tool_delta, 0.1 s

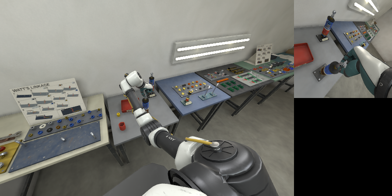R -12 502 575, 0 100 -1, 67 1 74, 5, tips 15 33 124, 16 61 125, 6 44 74, -10 40 66, -22 39 59. Base. Head -32 43. Camera 807, 0 68 73, 100 0 0

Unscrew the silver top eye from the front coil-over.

R499500499499500445497t500502500i500498500m500500500r500500500l500500500 B500500500 E500500
